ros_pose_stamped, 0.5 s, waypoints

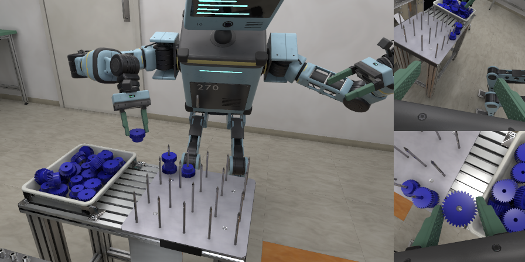R 555 -254 153, 41 24 -88, 50 -87 0, 49. L 491 356 307, 6 -87 -50, -99 -12 8, 110. Base. Camera 1338 -5 555, -89 -7 -44, -9 100 3
right_pose: {position: {x: 0.5546, y: -0.2539, z: 0.1535}, orientation: {x: -0.937, y: -0.248, z: -0.238, w: 0.065}}
right_gripper: {position: 0.0491}
left_pose: {position: {x: 0.4913, y: 0.3564, z: 0.3072}, orientation: {x: 0.661, y: -0.559, z: 0.350, w: 0.359}}
left_gripper: {position: 0.1100}
base: {forward: 0.0000, left: 0.0000, turn_left: 0.000}

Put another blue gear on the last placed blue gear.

right_pose: {position: {x: 0.5558, y: -0.0908, z: 0.1401}, orientation: {x: -0.950, y: -0.188, z: -0.246, w: 0.051}}
right_gripper: {position: 0.0391}
left_pose: {position: {x: 0.4911, y: 0.3562, z: 0.3074}, orientation: {x: 0.661, y: -0.559, z: 0.350, w: 0.359}}
